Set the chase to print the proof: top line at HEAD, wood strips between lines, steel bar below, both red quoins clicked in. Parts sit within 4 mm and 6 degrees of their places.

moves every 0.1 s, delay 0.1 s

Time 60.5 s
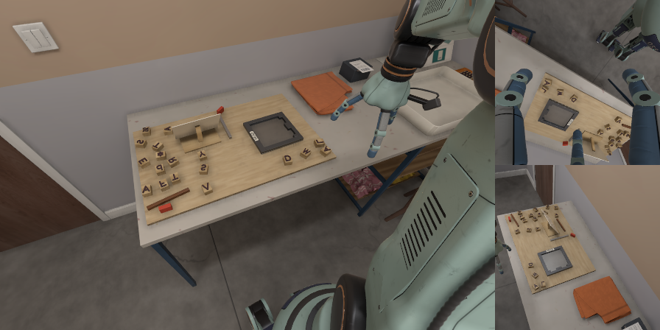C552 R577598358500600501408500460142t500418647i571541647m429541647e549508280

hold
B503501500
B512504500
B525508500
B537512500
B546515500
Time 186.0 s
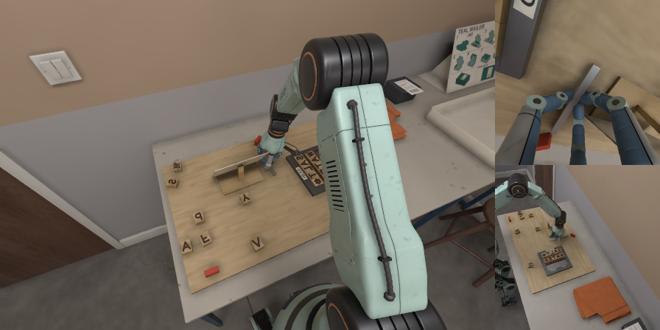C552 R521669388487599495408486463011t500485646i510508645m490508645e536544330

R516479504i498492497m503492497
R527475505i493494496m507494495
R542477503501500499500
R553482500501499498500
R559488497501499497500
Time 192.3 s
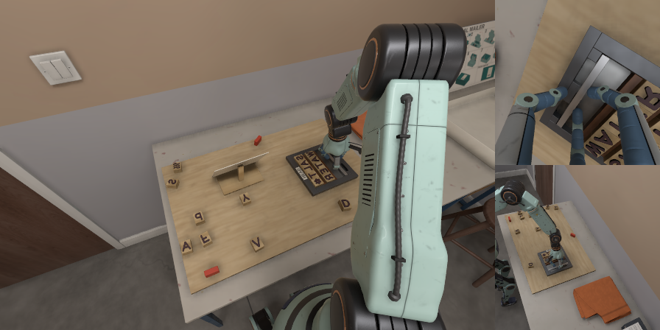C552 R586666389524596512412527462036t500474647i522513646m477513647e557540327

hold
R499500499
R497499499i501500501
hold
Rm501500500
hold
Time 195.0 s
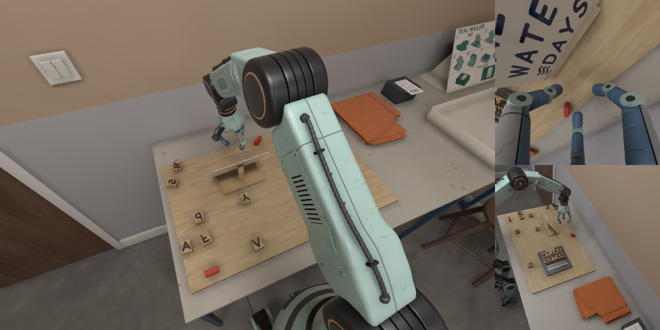C552 R488651398514599505451503587053t500465647i530517647m471517647e515548326

R440502491502526504500
R442502490502526504500
R443503488502525504500
R446503486502524503500
R451504484502522503500
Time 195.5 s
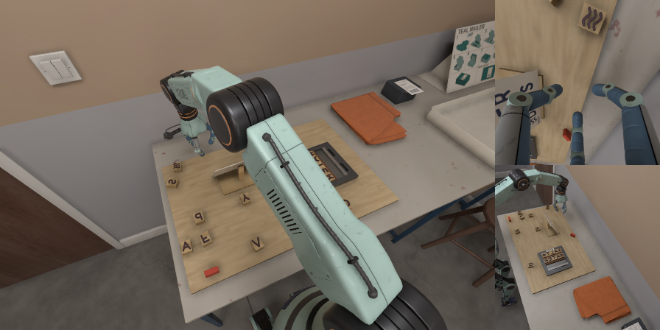C552 R456652393510599503497497600053t500465647i530517647m471517647e500560325

R458505484501519502500
R468506484501514502500
R477508485501510502500
R487507489500506501500
R495507494
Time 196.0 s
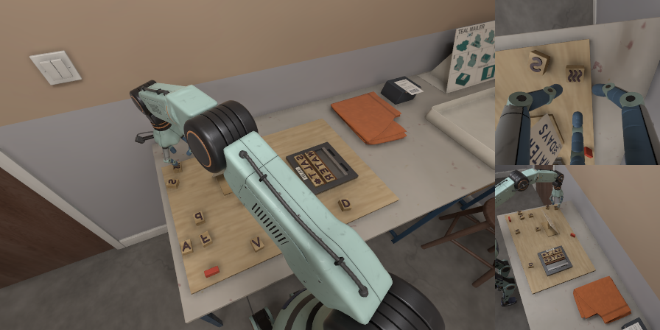C552 R438655384508600502525496597053t500465647i530517647m471517647e490569322

R499504497500501501500
R500502499
R500500500500500500500
hold
hold
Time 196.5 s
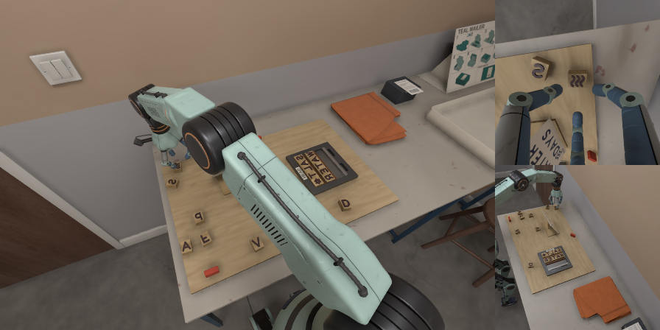C552 R437657383507600502527496596053t500465647i530517647m471517647e489570321

R501505500
R501511500
R501515500
R500516500
R500515500
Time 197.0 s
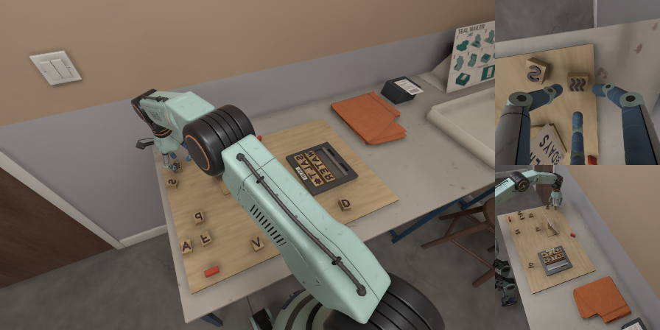C552 R437662383507600502527496596053t500465647i530517647m471517647e489571321

R500511500t500506500i494497500m505497500
R500507500
R500504500t500506500
Rt500506500i495497500m505497500
Rt500504499i495497498m505497499
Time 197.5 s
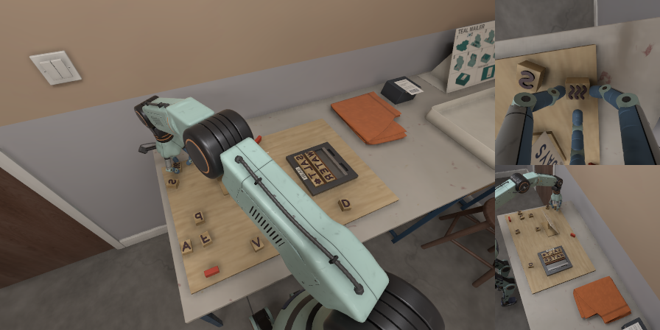C552 R437666383507600502527496596042t500471647i525515647m475515647e488574322

Rt500506497i492495496m507496497
hold
Rt500507498i492493497m505497498
Ri494492498
R500499501i495492498
